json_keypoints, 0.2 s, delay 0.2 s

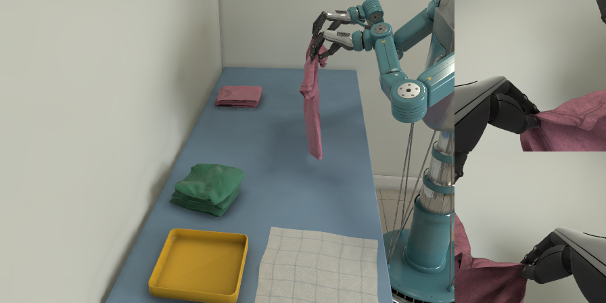R 523 -123 428, 63 12 -77, 75 14 64, 0, tips 16 40 125, 22 53 126, 4 45 124. L 523 102 427, 64 -9 -77, -76 11 -64, 0, tips 14 -39 125, 22 -48 125, 4 -49 126. Base. Camera 527 1619 966, 17 -84 -52, -98 -18 -4
{"right": {"points": [447.0, -137.2, 520.3, 515.1, -124.5, 421.8, 530.2, -121.8, 434.6], "thumb": [15.9, 40.5, 125.0], "index": [22.2, 52.7, 126.4], "middle": [3.9, 44.5, 123.9]}, "left": {"points": [446.8, 111.9, 519.2, 515.7, 102.7, 420.9, 530.8, 100.5, 433.8], "thumb": [13.9, -38.7, 125.0], "index": [22.1, -48.2, 125.0], "middle": [4.0, -48.5, 125.8]}, "base": [0.0, 0.0, 0.000]}

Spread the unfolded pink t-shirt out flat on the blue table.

{"right": {"points": [453.0, -137.3, 535.6, 524.1, -125.0, 439.3, 539.0, -122.4, 452.7], "thumb": [20.2, 76.1, 105.6], "index": [18.2, 27.0, 113.0], "middle": [5.5, 36.4, 118.1]}, "left": {"points": [452.8, 112.6, 535.4, 524.7, 102.6, 439.3, 539.5, 100.5, 452.7], "thumb": [19.6, -76.0, 106.1], "index": [17.3, -24.7, 111.7], "middle": [5.2, -35.4, 118.5]}}
